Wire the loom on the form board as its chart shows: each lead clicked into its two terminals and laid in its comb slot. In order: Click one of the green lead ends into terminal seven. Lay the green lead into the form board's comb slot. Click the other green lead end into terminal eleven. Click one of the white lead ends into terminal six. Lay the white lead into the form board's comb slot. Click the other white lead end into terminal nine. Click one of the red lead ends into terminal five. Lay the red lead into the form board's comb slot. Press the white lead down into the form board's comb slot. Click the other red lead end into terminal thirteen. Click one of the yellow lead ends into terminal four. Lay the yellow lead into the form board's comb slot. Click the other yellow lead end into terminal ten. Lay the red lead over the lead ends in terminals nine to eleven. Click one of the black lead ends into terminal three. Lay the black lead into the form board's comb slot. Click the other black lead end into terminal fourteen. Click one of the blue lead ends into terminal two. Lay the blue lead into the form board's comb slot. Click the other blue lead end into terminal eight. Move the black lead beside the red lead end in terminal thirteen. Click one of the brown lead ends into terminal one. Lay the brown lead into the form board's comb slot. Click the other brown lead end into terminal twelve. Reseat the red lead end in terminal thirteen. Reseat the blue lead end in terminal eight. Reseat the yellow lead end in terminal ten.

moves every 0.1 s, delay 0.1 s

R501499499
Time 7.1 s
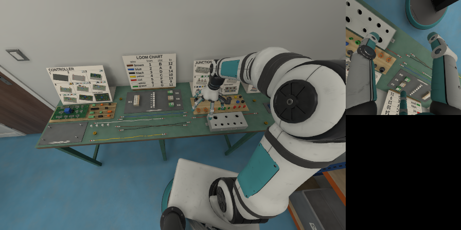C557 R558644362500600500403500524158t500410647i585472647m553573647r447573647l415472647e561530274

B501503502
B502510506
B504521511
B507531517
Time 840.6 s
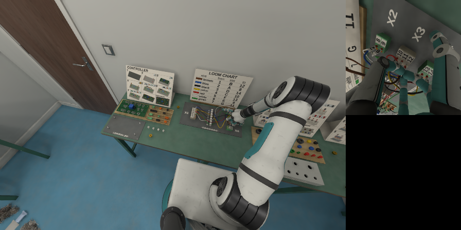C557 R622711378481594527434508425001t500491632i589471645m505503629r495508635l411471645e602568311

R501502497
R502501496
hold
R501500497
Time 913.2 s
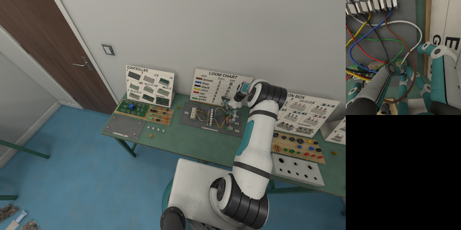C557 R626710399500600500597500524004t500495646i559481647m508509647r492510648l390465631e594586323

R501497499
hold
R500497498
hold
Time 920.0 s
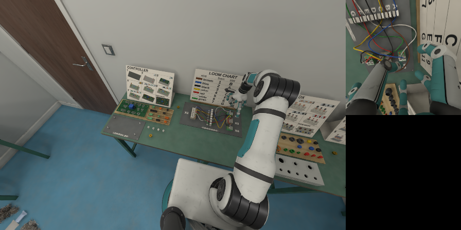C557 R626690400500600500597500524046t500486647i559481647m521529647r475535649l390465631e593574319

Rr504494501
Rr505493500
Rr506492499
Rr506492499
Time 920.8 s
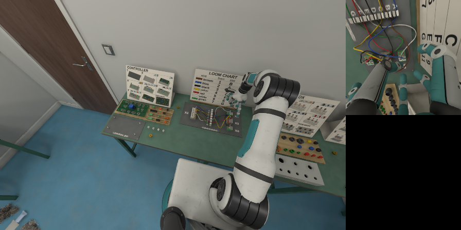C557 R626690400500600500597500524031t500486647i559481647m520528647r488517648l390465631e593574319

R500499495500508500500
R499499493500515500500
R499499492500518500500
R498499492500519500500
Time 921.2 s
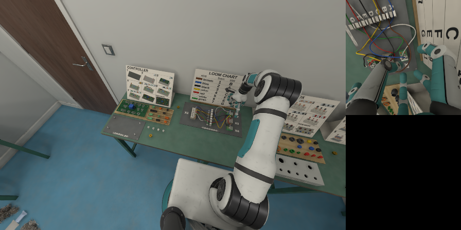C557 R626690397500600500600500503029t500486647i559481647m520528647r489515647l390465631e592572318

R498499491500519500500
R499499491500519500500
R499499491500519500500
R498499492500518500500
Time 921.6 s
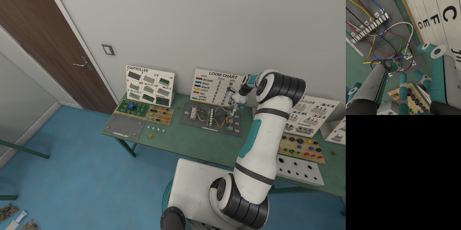C557 R625690395500600500597500478029t500486647i559481647m520528647r489515647l390465631e592569317

R498499492500518500500
R499499492500519500500
R499499491500519500500
R499499492500518500500
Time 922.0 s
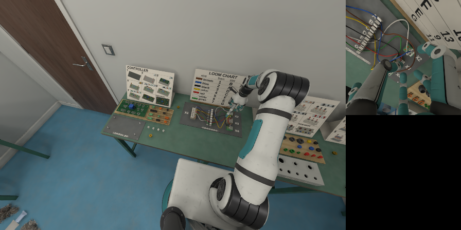C557 R625690391500600500587500451029t500486647i559481647m520528647r489515647l390465631e592567315

R498501493500518500500
R499502494500519500500
R499503494500519500500
R499503494500518500500
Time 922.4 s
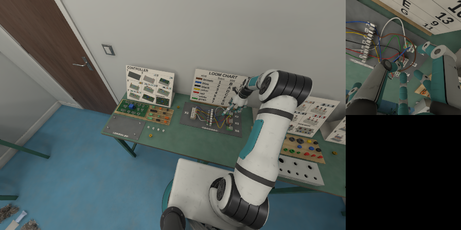C557 R624691389500600500570500429029t500486647i559481647m520528647r489515647l390465631e592566315

R499503495500518500500
R500503495500518500500
R500503494500518500500
R499503494500519500500
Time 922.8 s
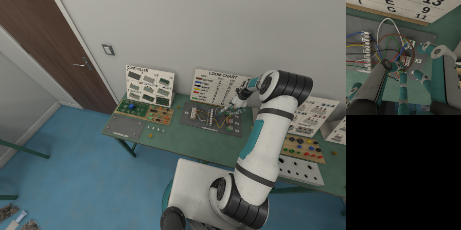C557 R624693387500600500549500413029t500486647i559481647m520528647r489515647l390465631e592566315

R499502495500519500500
R499502495500518500500
R499503494500518500500
R499503494500517500500
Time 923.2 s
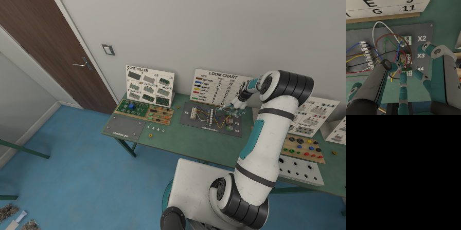C557 R623695385500600499519499402029t500486647i559481647m520528647r489515647l390465631e592566314

R500501497501511500500
hold
R500499499500500500500
hold
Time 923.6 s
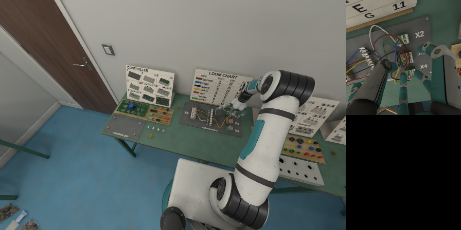C557 R623695385500600500513500401029t500486647i559481647m520528647r489515647l390465631e592565314

R500500499
R500504499
R500509499
R500512499
R500512499
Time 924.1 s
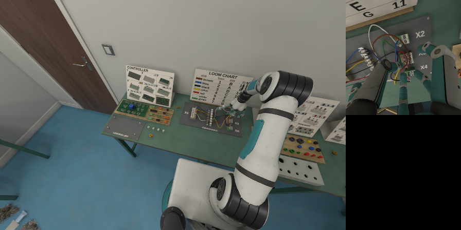C557 R623698385500600500513500401029t500486647i559481647m520528647r489515647l390465631e592568316

R500510499
R500508499
R500508499
R500507499
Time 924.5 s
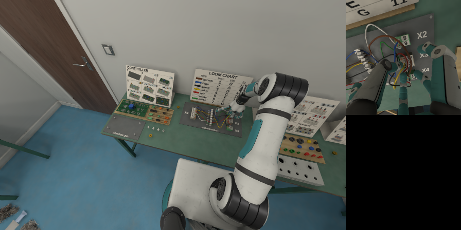C557 R623703385500600500513500401029t500486647i559481647m520528647r489515647l390465631e593570317

R500506500
R500504500
R499503500
R500502499
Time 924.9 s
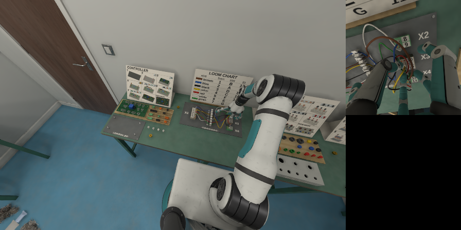C557 R623705385500600500513500401029t500486647i559481647m520528647r489515647l390465631e593572318

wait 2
R500499499
hold
Rt500504500m496494501r501499500
Rm497495501
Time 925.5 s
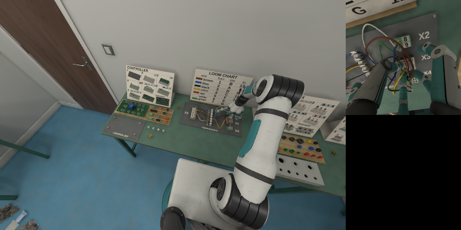C557 R623706385500600500513500401029t500486647i559481647m520528647r489515647l390465631e593572318

Rm496495501
Rm496495501r501499500
Rm496495501
Rm496493500
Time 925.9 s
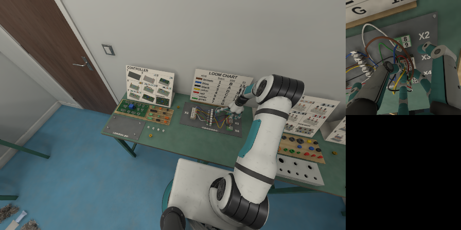C557 R623706385500600500513500401020t500490647i559481647m516522649r490514647l390465631e593572318

Rm495492498
Rm496494498
hold
hold
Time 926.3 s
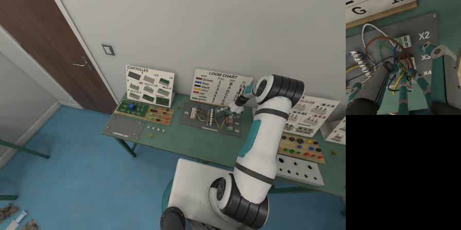C557 R623706385500600500513500401014t500490647i559481647m510514647r490514647l390465631e593572318

Rt500508496m494492496r506492496
Rm494492496
Rm494492496r506492496
Rt500503499m494492496r506492496
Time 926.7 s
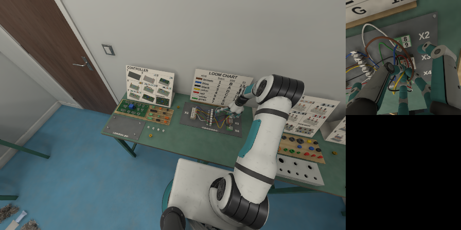C557 R623706385500600500513500401003t500495644i559481647m507509645r493509645l390465631e593572318

Rr506492495
Rm493491495r507491495
Rm493491494r507491494
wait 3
R501499500
R502498500
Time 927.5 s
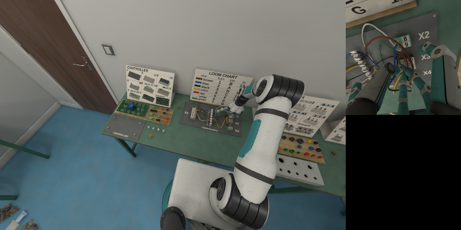C557 R623706385500600500513500401001t500494646i559481647m506508646r494507646l390465631e593572318

R502497500
R501496500
R501496500
hold
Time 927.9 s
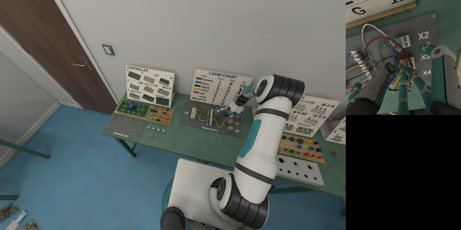C557 R623705385500600500513500401001t500493646i559481647m506507646r494507646l390465631e593572318

hold
hold
R500496499
hold
R500496499
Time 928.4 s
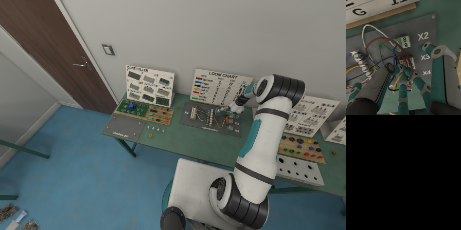C557 R623705385500600500513500401001t500493646i559481647m506507646r494507646l390465631e593572317

hold
hold
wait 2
R500496499
R500495499
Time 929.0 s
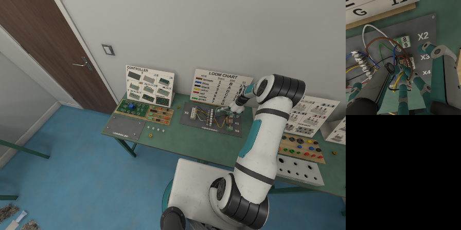C557 R623705385500600500513500401001t500493646i559481647m506507646r494507646l390465631e593571317

hold
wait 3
R500498499
hold
R500499499
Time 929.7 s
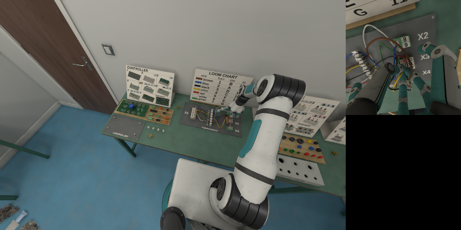C557 R623705385500600500513500401001t500493646i559481647m506507646r494507646l390465631e593571317

hold
R500499499
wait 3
Rt500497501m502504501r498505501
hold
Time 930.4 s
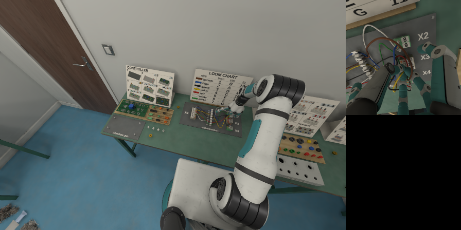C557 R623705385500600500513500401004t500492646i559481647m507509646r493509646l390465631e593572318

Rt500497501r498504501
hold
Rm500501500
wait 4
R501501498500505500500
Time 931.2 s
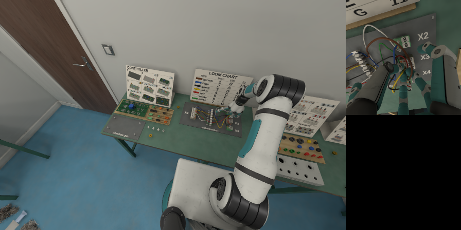C557 R623705385500600500513500401009t500490647i559481647m508511647r492511647l390465631e593572318

R501503498500511500500
R501503498500514500500
R501503498500513500500
R501502498500508500500
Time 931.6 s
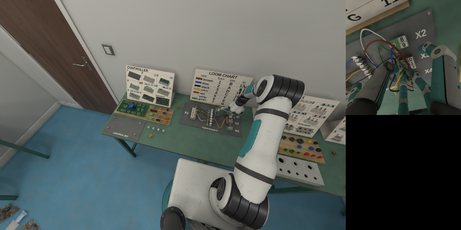C557 R624706385500600500498500400008t500490647i559481647m508511647r492510646l390465631e594572318

hold
hold
Rt500507497m495493498r506493497
Rm493491494r506492495
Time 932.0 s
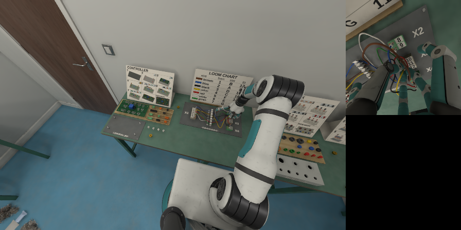C557 R624706385500600499493499400007t500490647i559481647m508511647r493509645l390465631e594573318

Rt500506497m493490494r506491495
Rm493492494r506492495
hold
hold
hold
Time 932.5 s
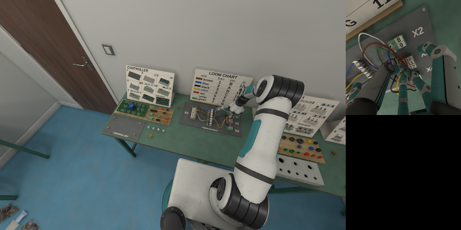C557 R624706385500600499493499400000t500492646i559481647m505505644r494507645l390465631e594573318

hold
hold
R501498498
R501496497
R501496498
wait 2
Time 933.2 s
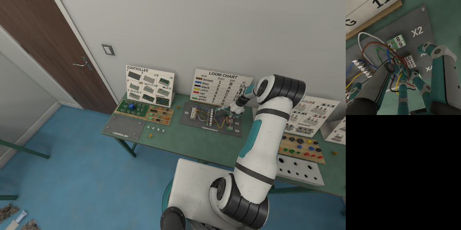C557 R624706384500600499493499400000t500491647i559481647m505504644r494506645l390465631e594572317

hold
R500496499
hold
R500496499
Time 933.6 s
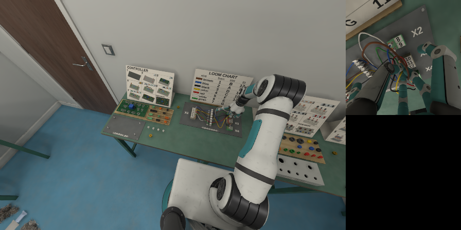C557 R624705384500600499493499400000t500491647i559481647m505504644r494506645l390465631e594572317

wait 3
R500496499
R500495499
R500495499
hold
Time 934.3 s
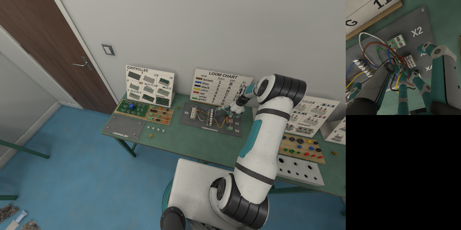C557 R624704384500600500493500400000t500491647i559481647m505504644r494506645l390465631e594571317

hold
hold
hold
hold
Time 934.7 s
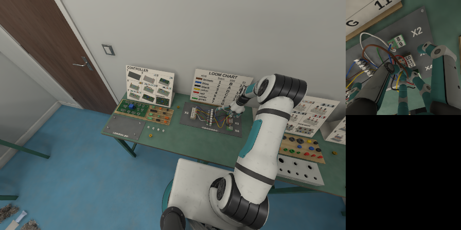C557 R624704385500600500493500400000t500491647i559481647m505504644r494506645l390465631e594571317

hold
R500498498
R500497498
R500497499
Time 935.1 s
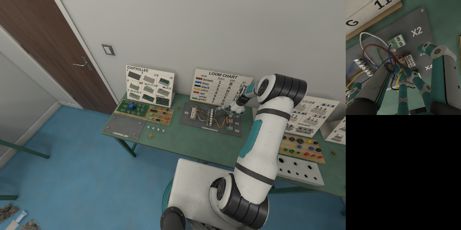C557 R624704384500600500493500400000t500491647i559481647m505504644r494506645l390465631e594571317

hold
hold
hold
R500498501
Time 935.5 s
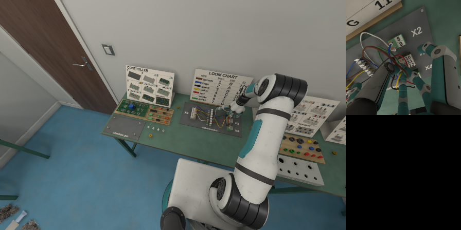C557 R624703384500600499493499400000t500491647i559481647m505504644r494506645l390465631e593571317

R500498503
R499499504
R499499504
R500499502
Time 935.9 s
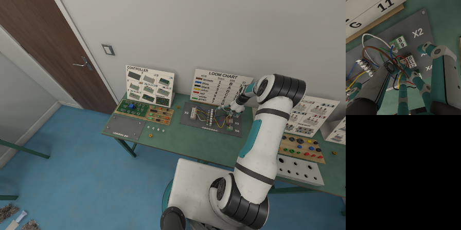C557 R624703386500600499493499400000t500491647i559481647m505504644r494506645l390465631e593571318

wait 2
R500499499
hold
R500500500
R501500501
R501501501
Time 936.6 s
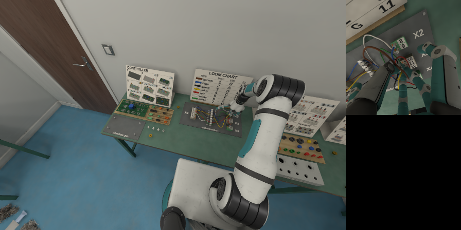C557 R624704387500600499493499400000t500491647i559481647m505504644r494506645l390465631e593572318

R501501500
hold
hold
R500501499
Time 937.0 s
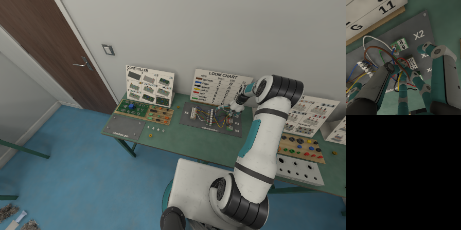C557 R624704387500600499493499400000t500491647i559481647m505504644r494506645l390465631e593573318

R500502499
R500502499
hold
R500502498
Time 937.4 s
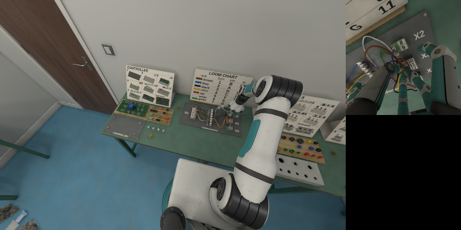C557 R624705387500600500493500400000t500491647i559481647m505504644r494506645l390465631e594573318

hold
hold
R500501498
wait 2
R500499498
R500498498
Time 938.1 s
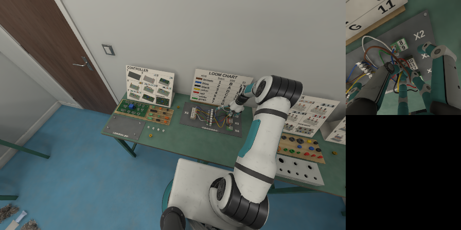C557 R624705387500600500493500400000t500491647i559481647m505504644r494506645l390465631e594573319

hold
R500499498
hold
R500499498
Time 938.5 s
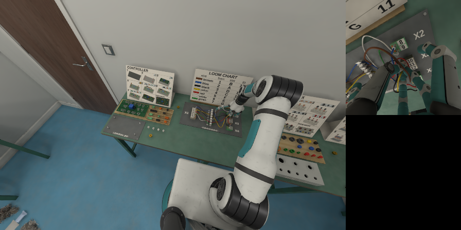C557 R624705387500600499493499400000t500491647i559481647m505504644r494506645l390465631e594573318

hold
hold
R500499497
R500499496
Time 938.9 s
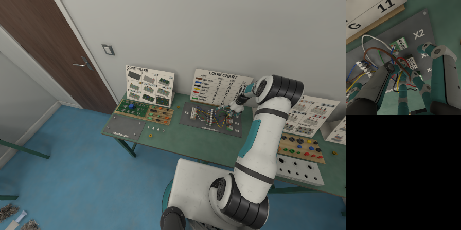C557 R624705387500600499493499400000t500491647i559481647m505504644r494506645l390465631e594573318

R500499495
R501499494
R501500495
R500501496
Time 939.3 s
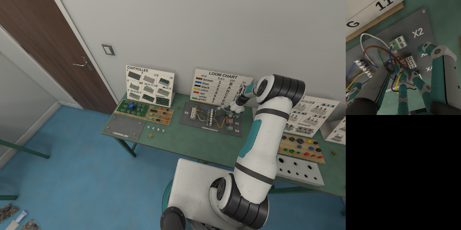C557 R624705385500600500493500400000t500491647i559481647m505504644r494506645l390465631e594572317

R500502497
R500502498
hold
hold
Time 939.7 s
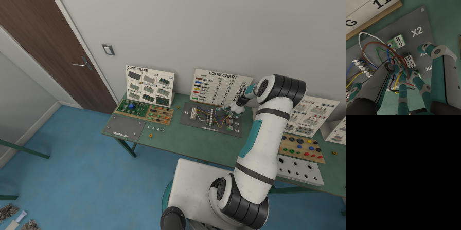C557 R624705384500600500493500400000t500491647i559481647m505504644r494506645l390465631e594572318

hold
R500502498500506500500
R500503498500511500500
R500503499500508500500
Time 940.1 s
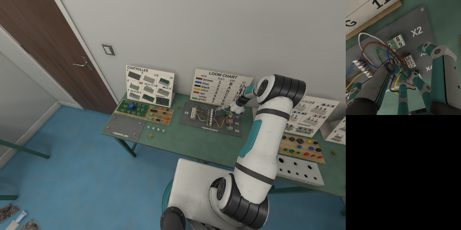C557 R624706384500600500485500401000t500491647i559481647m505504644r494506645l390465631e594572318

R500504499
R500505499
R500505499
R500505498
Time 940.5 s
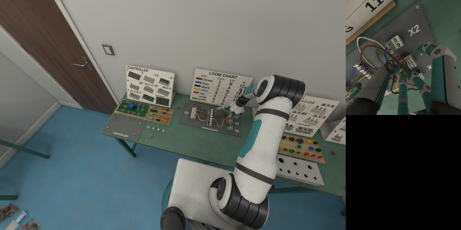C557 R624706385500600500483500401000t500492646i559481647m505504644r494506645l390465631e594573318

R499506497
hold
R500506498t500507496
R500506498t500512493
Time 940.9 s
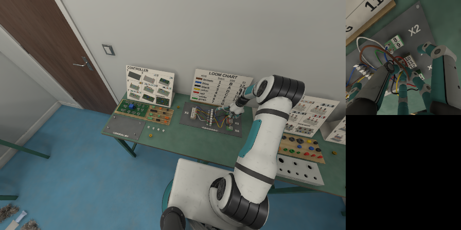C557 R624707385500600500483500401000t500492646i559481647m505504644r494506645l390465631e594573318

Rt500516491
Rt500512493
Rt500508496
Rt500506497
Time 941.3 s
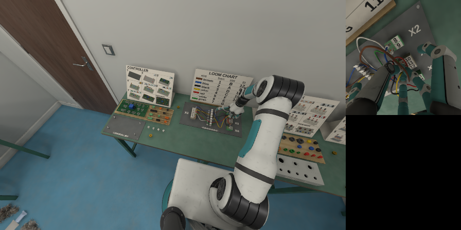C557 R624707385500600500483500401000t500492646i559481647m505504644r494507645l390465631e594573318

Rt500505497
R500506498
hold
R500506497
R501507497
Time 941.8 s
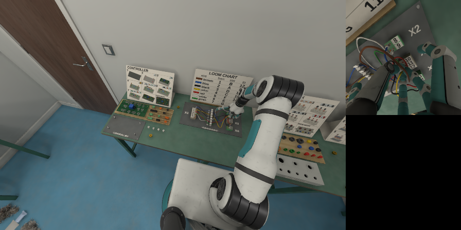C557 R624707385500600500483500401000t500492646i559481647m505504644r494506645l390465631e594573319

hold
R500507498
R499507497
hold
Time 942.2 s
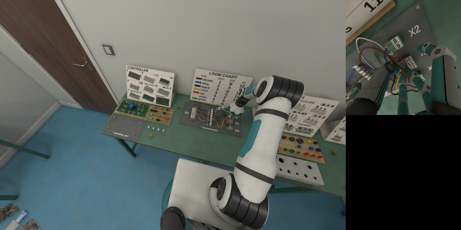C557 R624707385500600500483500401000t500492646i559481647m505504644r494506645l390465631e595573319

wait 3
R500505497
R500503498
R499501498
R499499498
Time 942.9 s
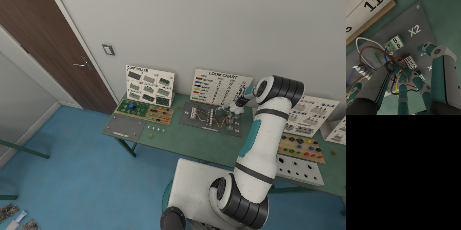C557 R624707385500600500483500401000t500492646i559481647m505504644r494506645l390465631e594573318

R500498498
R500497498
hold
R500498499
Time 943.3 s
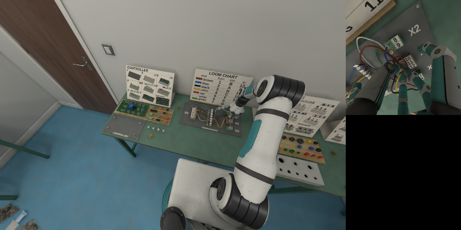C557 R624706384500600499483499401000t500491647i559481647m505504644r494506645l390465631e594572318

hold
hold
R500497499
R500496499
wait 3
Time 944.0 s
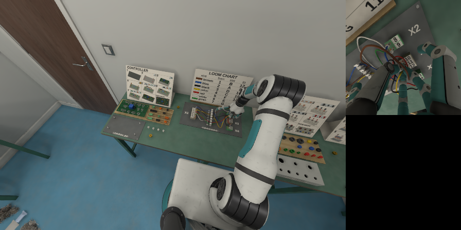C557 R624706384500600499483499401000t500491647i559481647m505504644r494506645l390465631e594572317

R500496499
hold
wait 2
R501496499
hold
